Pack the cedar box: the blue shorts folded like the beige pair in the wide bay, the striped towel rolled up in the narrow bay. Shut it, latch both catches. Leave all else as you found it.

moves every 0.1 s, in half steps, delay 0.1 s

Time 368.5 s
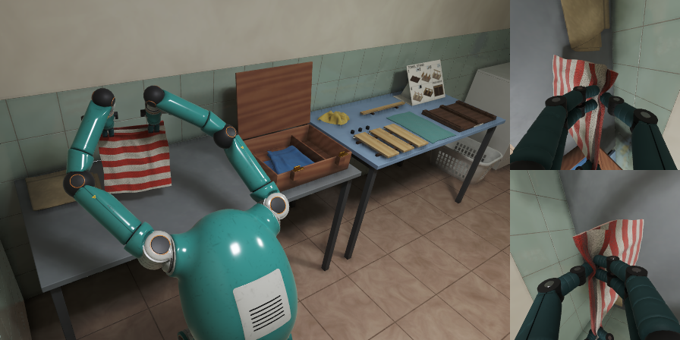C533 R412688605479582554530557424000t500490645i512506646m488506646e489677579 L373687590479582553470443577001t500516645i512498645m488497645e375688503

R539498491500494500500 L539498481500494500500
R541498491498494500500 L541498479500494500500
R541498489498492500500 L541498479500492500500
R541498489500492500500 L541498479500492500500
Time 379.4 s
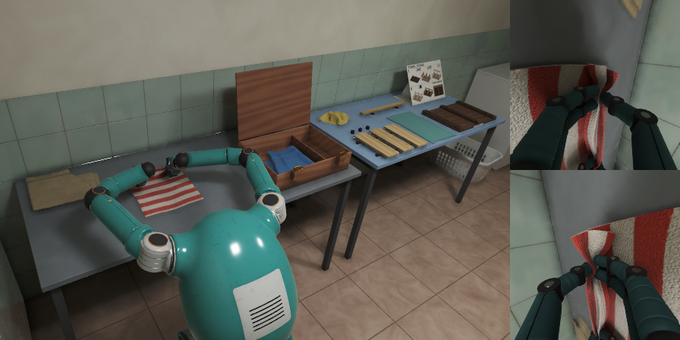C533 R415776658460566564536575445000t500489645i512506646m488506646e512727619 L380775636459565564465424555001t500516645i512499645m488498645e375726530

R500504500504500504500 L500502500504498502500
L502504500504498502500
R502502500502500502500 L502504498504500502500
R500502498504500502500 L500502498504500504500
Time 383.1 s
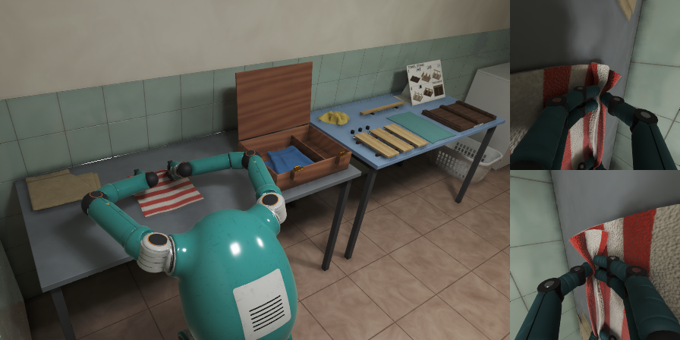C533 R416778656456557569531582452000t500489645i512506646m488505645e514729620 L381777634455557569469418548001t500516646i512499644m488498644e374728528

R502490496471500482500t500493499i500512500m500512500 L502490496473498484500t500502499i500484502m500485502e515466513
R504496494471500482500t500487500i500517501m500517501 L504494496471498482500t500508500i500479502m500480502e517472515
R504496496471500482500t500485501i500517501m500517501 L504494496471500482500t500510501i500479502m500481502
R504496496471500482500i500511501m500511501 L504496496471500482500
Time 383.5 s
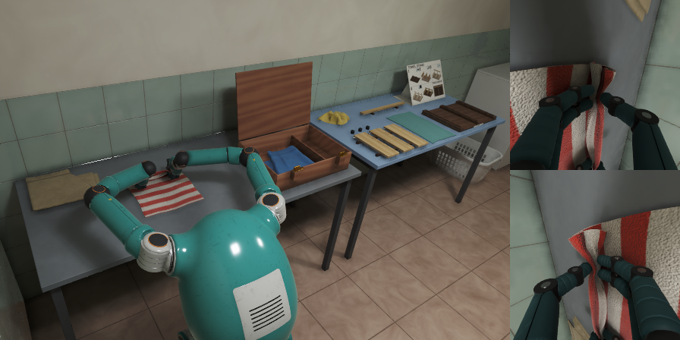C533 R417777655465576555541565437018t500482645i512517646m488517646e511725619 L382775632464575555459434563019t500520645i512484646m488483646e377723531

R504496494471500482500t500496500i500504500m500504500 L502496494471500482500t500503500i500495500m500496500
R504498494471500482500t500501500 L504498494471500482500
R504500494473500482500t500501500i500499500m500499500 L504500496473500482500t500499500i500502500
R504500494475500484500t500501500 L502500496475500484500m500501500
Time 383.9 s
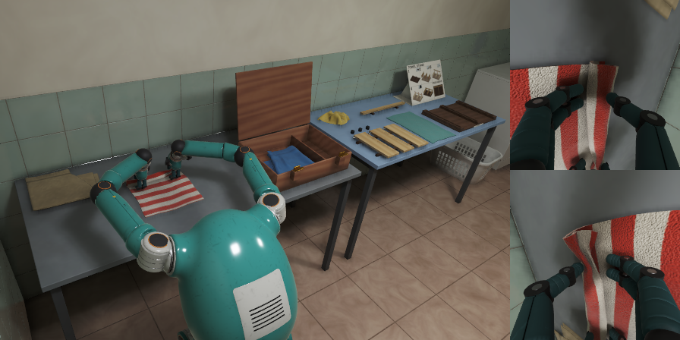C533 R418776653476590537549544424031t500475645i512524647m488524646e503724616 L383775631476590537452456576032t500525645i512476647m488476647e382722537

R502502496479500487500 L502500496479498487500
R502502496483500489500 L502500498483498491500
L502502498492500495500
hold
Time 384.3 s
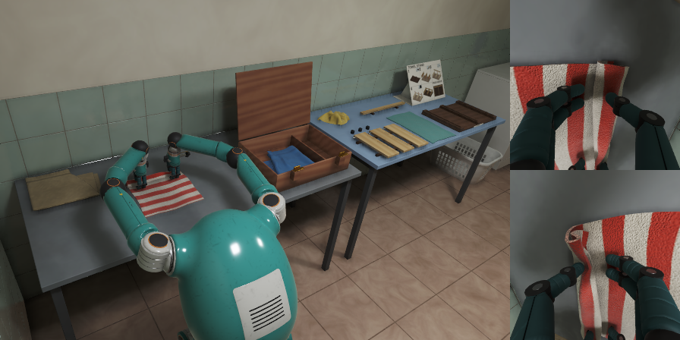C533 R418777652485596523552527419030t500476645i512523647m488523646e497724613 L384775630484596523448472581030t500524646i512477647m488477647e388723541

L498500500500500500500
R500500500500500500500
hold
R500500500502500502500t500496500i500504500m500504500 L500498500502500502500t500504500i500496500m500496500
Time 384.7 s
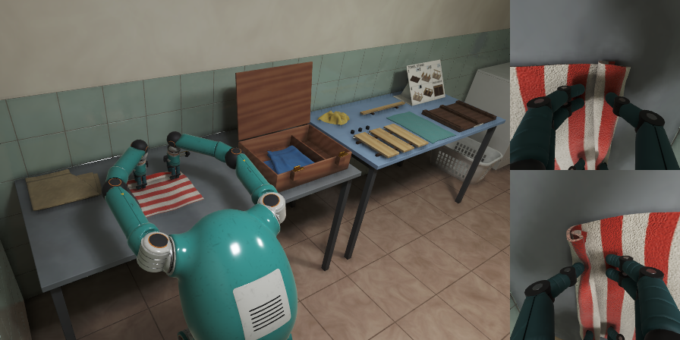C533 R419776652485596523552527419030t500476645i512523647m488523646e497724613 L384775630485596523448472581030t500524646i512477647m488477647e388723541

R500496502511500507500t500490500i500510500m500510500e523488510 L500494500511500507500t500510500i500490500m500490500
R500492504519500513500 L500492498519500511500
R500488502521500515500 L500492498523500512500
R498492500521500515500 L500494502521500515500
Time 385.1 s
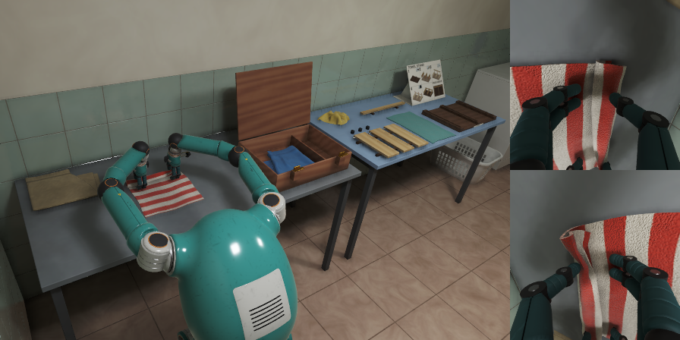C533 R418775653479592532550538423047t500467645i512531647m488532647e504722616 L384774630479592532450462577046t500532646i512469647m488469647e382721536

R496494504519500511500 L498494504517500511500
R497498508513500507500 L496496506513500507500
R495500508506500506500 L493500509508500503500
R493502511 L493502513
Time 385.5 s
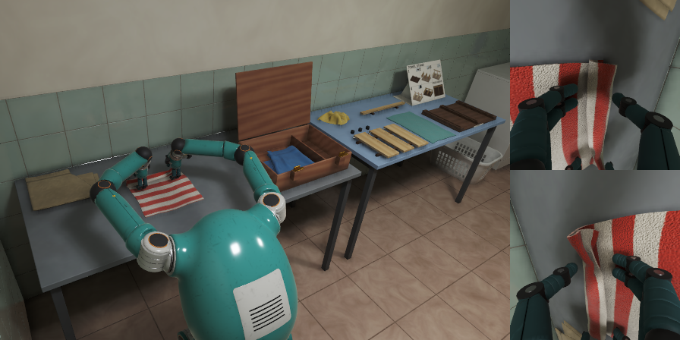C533 R417774654472586543547551428050t500466645i512533647m488533647e507722617 L383772631472586543453449572050t500534646i512467647m488467647e380721534

R493502513 L493502513
R493502511 L495502510
R495500508 L495500508
R495500508 L495500508
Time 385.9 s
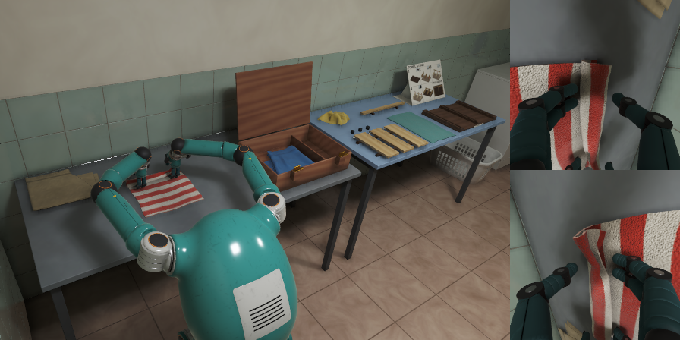C533 R416774656472586543546551428050t500466645i512533647m488533647e505723616 L381773634472586543453448572050t500534646i512467647m488467647e381722535

R495500508 L495500510
R495500510 L495502510
R495500510 L495500508
R495500508 L495500508
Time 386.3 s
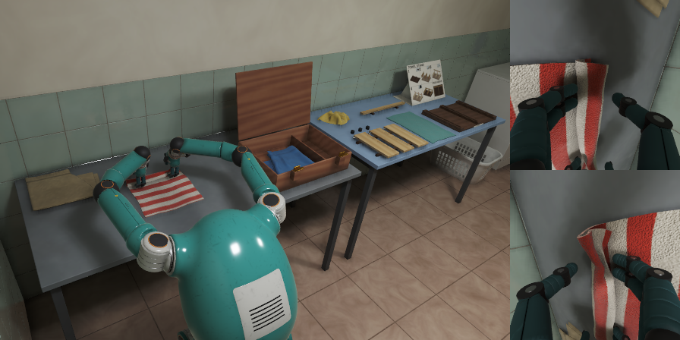C533 R415774658472586543546551428050t500466645i512533647m488533647e503723616 L380773636472586543453448572050t500534646i512467647m488467647e382722537

R493500509 L495500510
R493500509 L495500510
R495500508 L493500509
R495500508 L493500509
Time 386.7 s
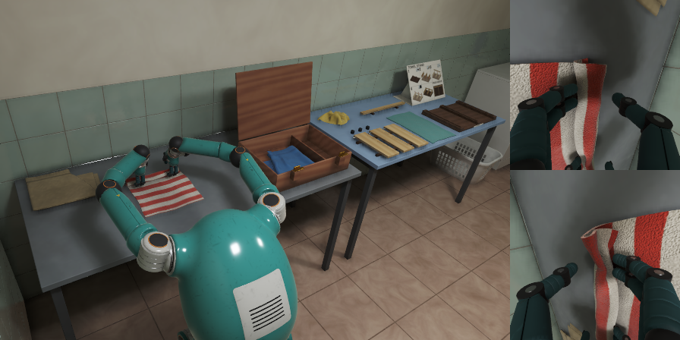C533 R413774660472586543546551428050t500466645i512533647m488533647e501724615 L379773638472586543453448572050t500534646i512467647m488467647e384723538

R495500510 L495500508
R495500510 L495500510
R495500510 L495500510
R495500508 L495500508
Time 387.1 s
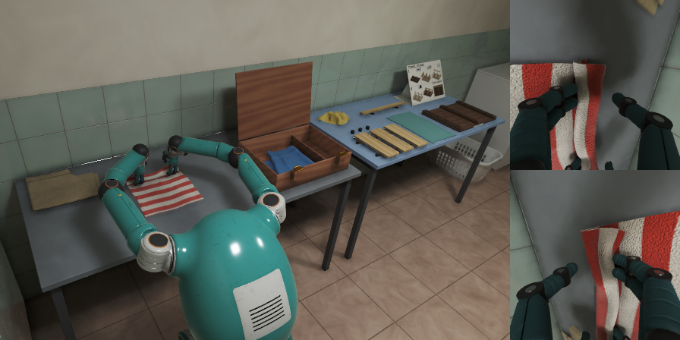C533 R412774662472586543547551428050t500466645i512533647m488533647e499724614 L377773640472586543453448572050t500534646i512467647m488467647e386724540

R496500504 L496500504
hold
hold
R502492498498500498500t500504500i500496500m500496500 L502494500498500500500t500496500i500504500m500504500
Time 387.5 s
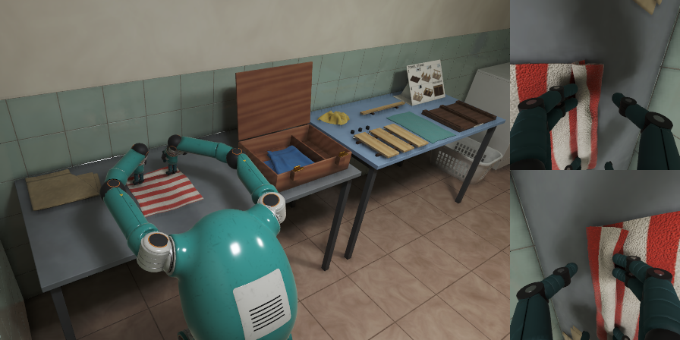C533 R411774663472586543546552428050t500466645i512533647m488533647e498725614 L377773641472586543453448572050t500534646i512467647m488467647e386724540

R502482496498500496500t500511500i500489500m500489500 L502486498496500498500t500492500i500507500m500508500
R500478496496502496500t500507499i500494499m500495499 L502480498494500496500t500492498i500506499m500506499
R500480500494502494500t500502500i500497500m500498500 L498478502492500497500t500497500i500503500m500503500
R496484506492500495500t500502500i500498500m500499500 L495484508492500497500t500495500i500505500m500505500
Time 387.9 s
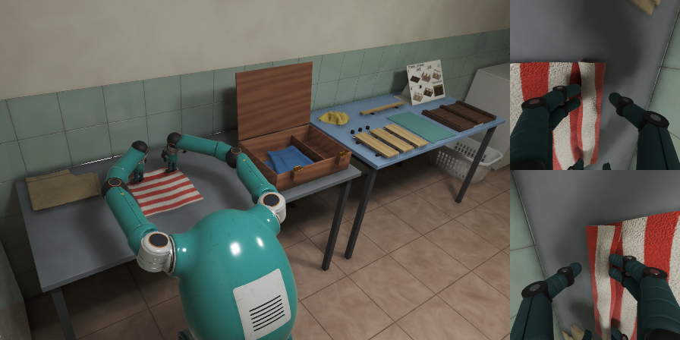C533 R412771663474587541547548426035t500474645i512526646m488526646e496723612 L377770640474588540452452574037t500527645i512473646m488473646e389722542

R495492508492500495500t500512497i500491498m500491498 L493492511494500496500t500497501
R494498506t500503500i500497500m500497500 L496496506496500496500i500505500m500505500
Rt500502500i500498500 Lt500490497i500508498m500507498
Rt500508498i500492499m500493499 Lt500499500i500501500m500501500
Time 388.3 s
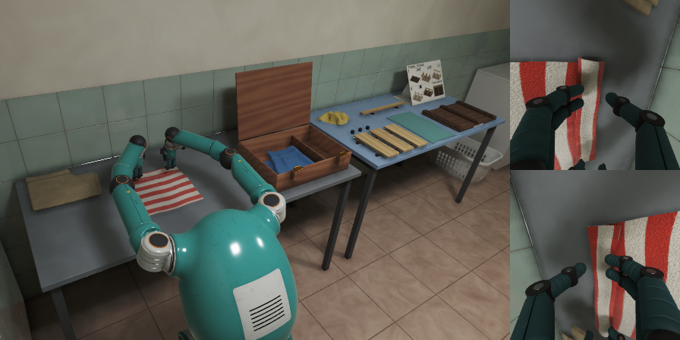C533 R411769664477590537549543424025t500479644i512521646m488522646e490723609 L376768642476590537451456576029t500524646i512477647m488477647e394722546

Rt500499501i500500501m500499501
Rt500504499i500497499m500497499
R502500498t500494502i500504501m500503501 L500500498
R504500496 L502500496 B502500500
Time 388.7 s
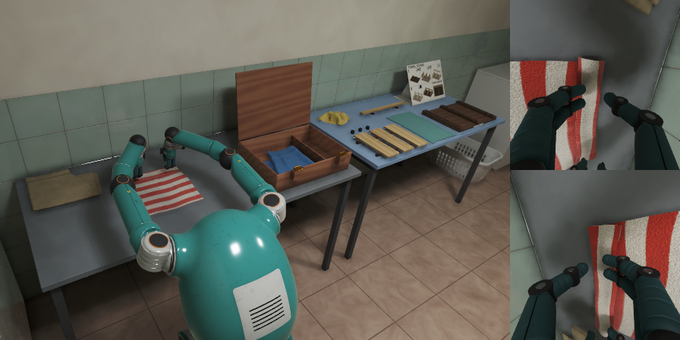C533 R411769664477590537549544424021t500481644i512519646m488520646e491722609 L376768642476590537451456576027t500522645i512478646m488478646e393722545

R506500494m500502501 L505500492 B505500500
R507502489 L507502489 B507500500
R509502487 L507504487 B508500500
R511500485 L509500483 B509500500
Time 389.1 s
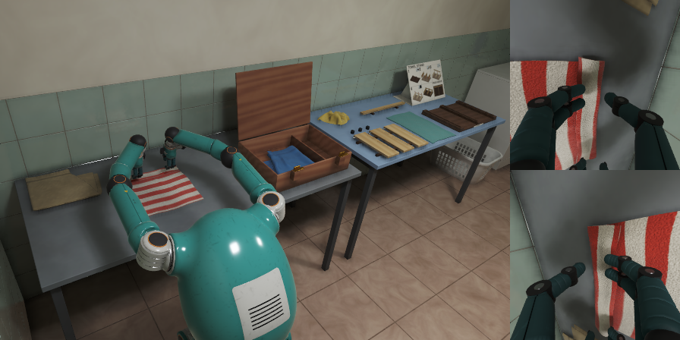C533 R411769664477590537549544424027t500477646i512522647m488522647e493722613 L376768642476590537451456576027t500523645i512478646m488478646e389721545

R511500481 L513498479 B511500500
R513500479e529488512 L513500479 B513500500
R514502477 L515502479 B514500500
R516500477 L516500477e483486481 B514500501
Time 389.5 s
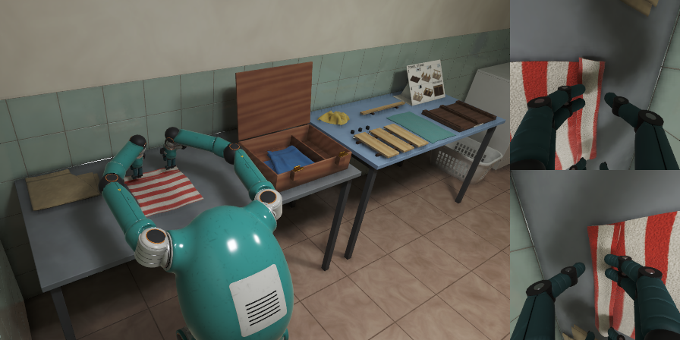C533 R411769664477590537549544424028t500477646i512522647m488522647e496720621 L376768641476590537451456576027t500523645i512478646m488478646e381721546

R516498475 L516496473 B515500501
R516500473 L518500473 B515500500
R516502473 L516504473 B516500500
R516500473 L516500473 B516500500
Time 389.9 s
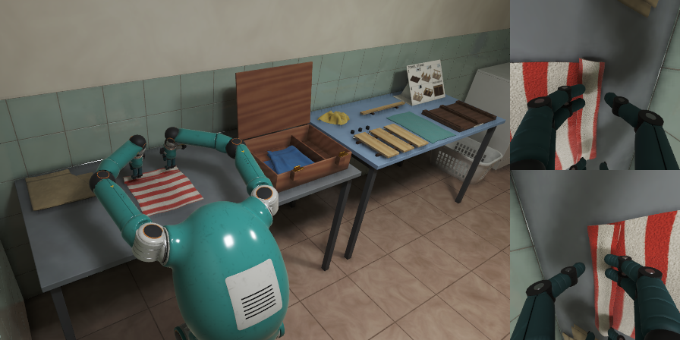C533 R411769663477590537549544424028t500477646i512522647m488522647e498718628 L376768641476590537451456576027t500523645i512478646m488478646e373718547

R516498473 L518498473 B516500500
R516500475 L518500475 B515500500
R516500475 L516500475500500500500 B515500500
R516500477 L514500475 B514500500
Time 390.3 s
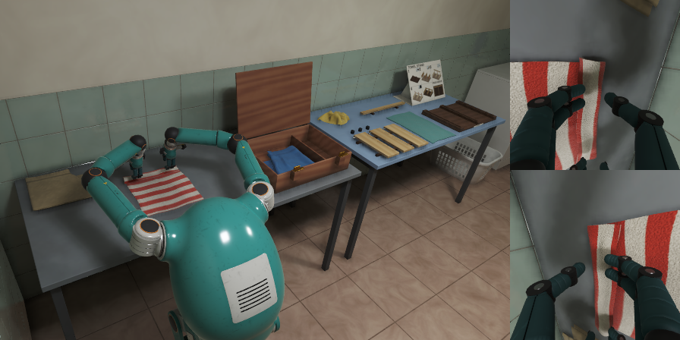C533 R411769663477590537549544424028t500477646i512522647m488522647e499718636 L376768641476590537451456575027t500523645i512478646m488478646e366717548

R513500479 L512500477 B513500500
R513500479 L513500481 B512500500
R513500481 L513500483 B511500500
R509500485 L511498485 B509500500
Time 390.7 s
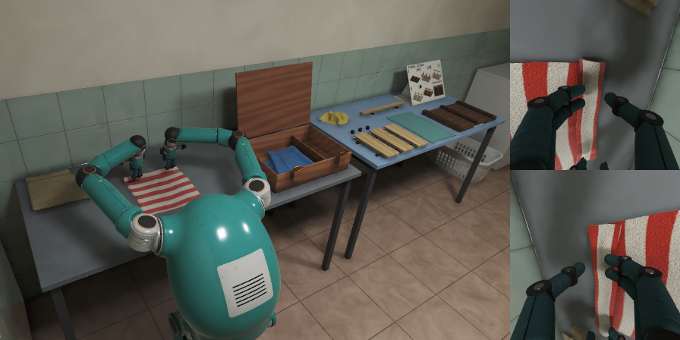C533 R411769663477590537549544424028t500477646i512522647m488522647e499717641 L376768641476590537451456575027t500523645i512478646m488478646e361716550

R507500487 L509498485 B507500500
R507498489500500502500 L507500489 B506500500
R505500492 L504500494 B504500501
hold
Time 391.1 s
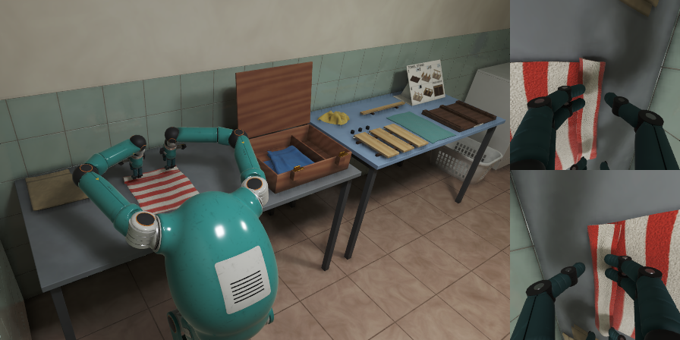C533 R411769663476590537548544424028t500477646i512522647m488522647e499717644 L376768641476590537451456575027t500523645i512478646m488478646e359715551

R500500498 L500500498
hold
hold
hold
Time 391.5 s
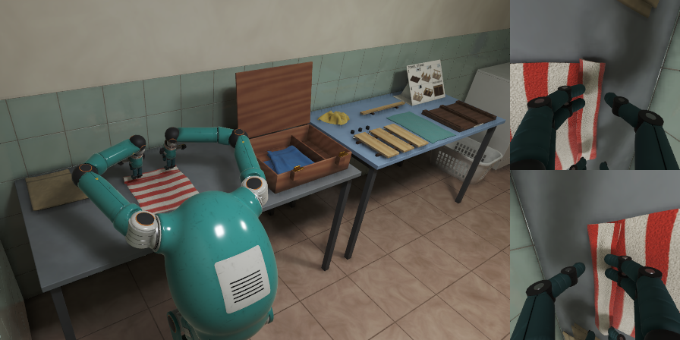C533 R411769663476590537549544424028t500477646i512522647m488522647e499717644 L376768641476590537451456575027t500523645i512478646m488478646e359715551

R498500502498500498500 L498500502498500498500
R498500504494500496500 L498500504494500496500
R498500506492500495500 L498500506492500495500
R499502508489500493500 L497502508489500493500
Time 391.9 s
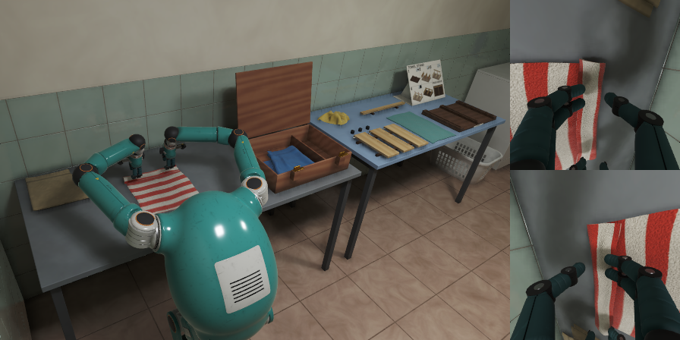C533 R410769664478591534549541423028t500477646i512522647m488522647e497717643 L376768641478591534450459577027t500523645i512478646m488478646e360716553

R497502508487500493500 L495502508487500493500
R496504506487500493500 L496504506487500493500
R496504506489500493500 L498504506489500493500
R498504506489500493500 L496504506489500493500
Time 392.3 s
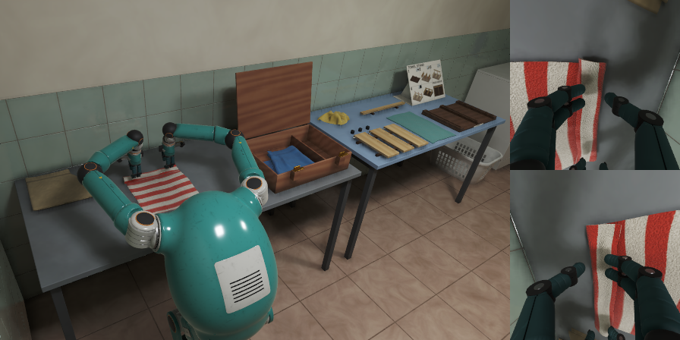C533 R410770665483595526551531420028t500477646i512522647m488522647e493718642 L375768643483595526448469580027t500523645i512478646m488478646e363717557

R496504506489500493500 L496504506490500495500
R498506506489500493500 L498504504490500495500
R498508504489500493500 L498506506489500493500
R498508504489500493500 L496506504489500493500
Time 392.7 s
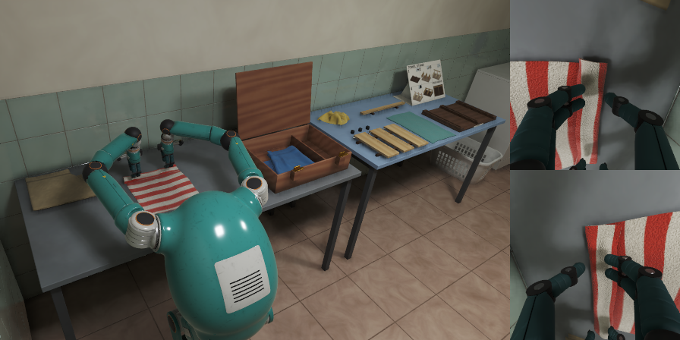C533 R409771666489598518553521418028t500477646i512522647m488522647e488719641 L375769644488598518447479582027t500523645i512478646m488478646e366718561

R496508504489500493500 L498506504489500493500
R498506504489500493500 L498506504489500493500
R498508502488500495500 L498508504489500493500
R498510502487500493500 L498510504488500495500
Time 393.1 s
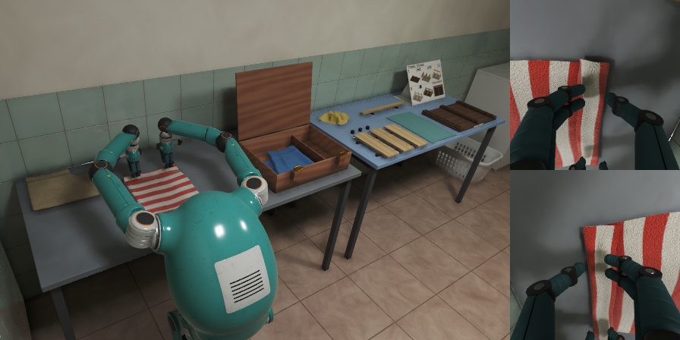C533 R409773667494599510554511417028t500477646i512522647m488522647e483721638 L374771644494599510446489583027t500523645i512478646m488478646e371720565

R498510504489500493500 L498512502488500495500
R498512502489500493500 L496512502489500493500
R498514502489500493500 L496514502489500493500
R498518500489500493500 L500518502489500493500
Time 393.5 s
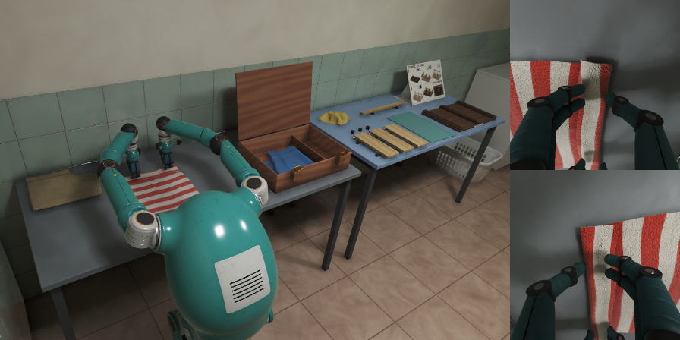C533 R409775667499600501554501416028t500477646i512522647m488522647e475723635 L374773645500600501446499584027t500523645i512478646m488478646e377722570

R500520500492500495500 L500522502492500497500
R500520500 L500520500494500498500
R500512500 L500512500
hold
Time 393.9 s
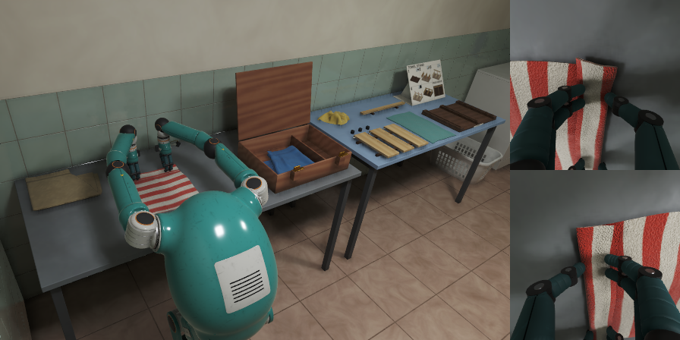C533 R409779667503600496554495416028t500477646i512522647m488522647e472725633 L374777645503600495446505584027t500523645i512478646m488478646e382725574

hold
Lt500501500
R500498502 L500498500502500500500
R500490502502502500500i500501500 L500490498504500502500
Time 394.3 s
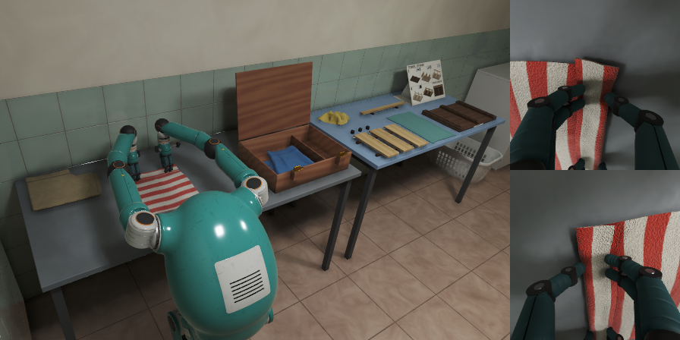C533 R409779667503600496554495416028t500477646i512522647m488522647e472725632 L374777645503600496446505584028t500523645i512478646m488478646e381725573

R498484502 L498486500504500502500
R496480506502500502500 L496482506504500502500
R493486511502500502500 L495486512
R491494513502500502500 L491494515
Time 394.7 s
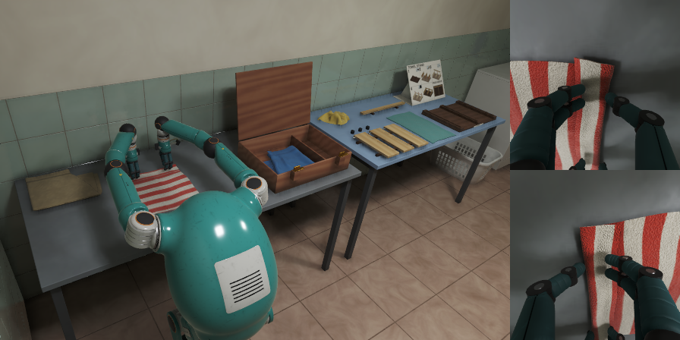C533 R408776669502600498554497416028t500477646i512522647m488522647e470724631 L373774646501600499446502584028t500523645i512478646m488478646e382723573

R495500510 L493500511
hold
hold
hold
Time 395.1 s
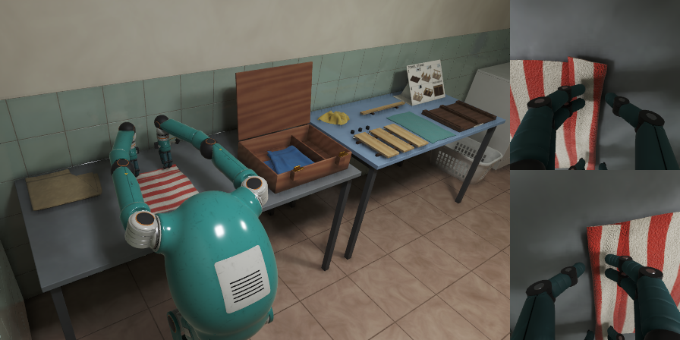C533 R407776670501600498554498416028t500477646i512522647m488522647e468724629 L372774647501600498446502584028t500523645i512478646m488478646e386724575

R498508498500500498500 L498506500
R498514498498500498500 L500512500498500500500
R500516498 L500516500
R502514500 L502514500
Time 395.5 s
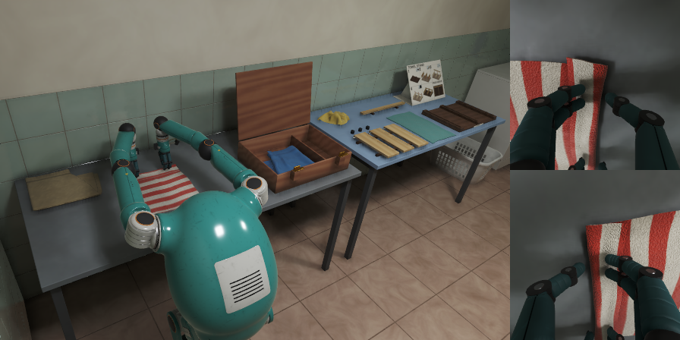C533 R407778670502600497554497416028t500477646i512522647m488522647e467725628 L372776647501600498446503584028t500523645i512478646m488478646e387725576

R502510500 L500510500
L500506500
R500502500
hold
L500502500
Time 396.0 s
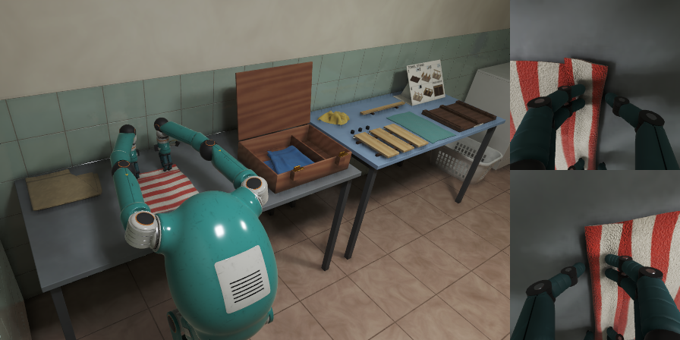C533 R407779670502600497554497416028t500477646i512522647m488522647e467726629 L372777647501600498446503584028t500523645i512478646m488478646e386725576

hold
Rt500504500i500496500m500496500 Lt500496500i500504500m500504500
R500502498502498500500t500505500i500495500m500495500 L502502498t500495500i500505500
R502502496504498502500t500502500i500498500m500499500 L504502494502500502500t500498500i500501500m500501500
R504500496508500505500t500506498i500496499m500496499 L504502494508500505500t500494498i500504499m500504499
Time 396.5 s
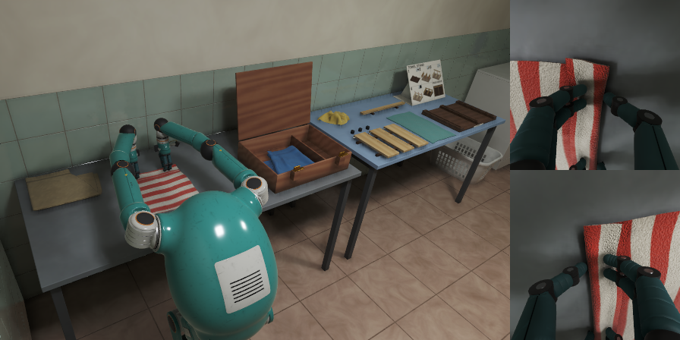C533 R407779669502600499555498416021t500481646i512519647m488519647e470726631 L373777647501600498446502584021t500520645i512482646m488481646e383725574

R504498496515500509500t500501500i500498500m500498500e563488538 L504500494515500509500t500498500i500501500m500502500
R504496496521500515500t500505498i500496499m500496499 L503498492523500512500t500496499i500502500m500502500
R504496494527500518500t500508497i500494498m500494498 L503496492529500518500t500493498i500505499m500505499
R506496494529500520500t500499501i500500501m500500501 L505496492531500520500t500490496i500508498m500507498
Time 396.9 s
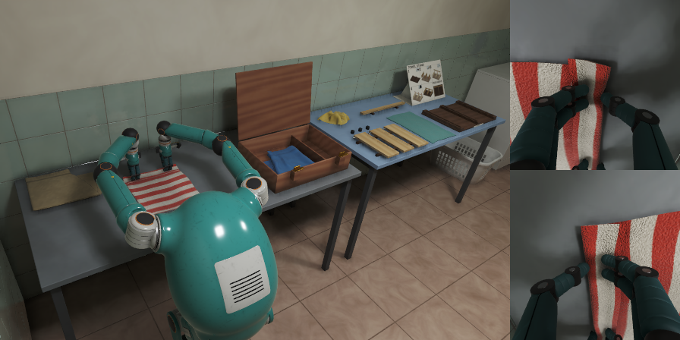C533 R408778668492599515554517417013t500485644i512515646m488515646e485723640 L373777645490599514446483583014t500515644i512484646m488484646e368722563

R503496492527498520500m500502501e562486522 L508498493529500516500t500493498i500506499m500505499
R502498494517498513500e535486512 L504498496517500509500t500498500i500503500m500502500
Ri500501500 Lt500502502i500500501e493494492
Li500499501m500499501
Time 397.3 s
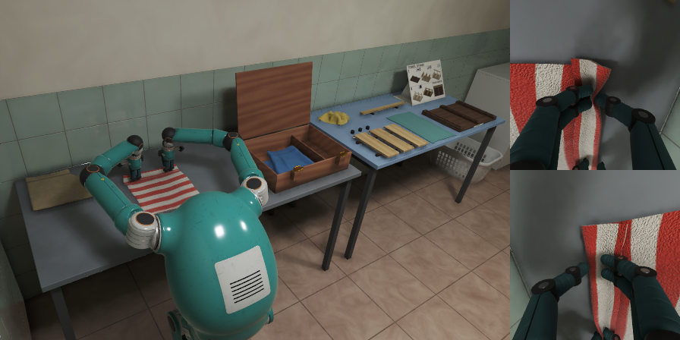C533 R409778667482595527552533421017t500482646i512516647m488516646e493721643 L374776645482595527448468579004t500510643i512489645m488489645e362720557

Ri500501500 Lt500502501
L502504500500502500500t500502501i500499501m500499501
Lm500499501
R500500502494500496500t500498500i500503500m500503500 L500500500500500500500i500499501
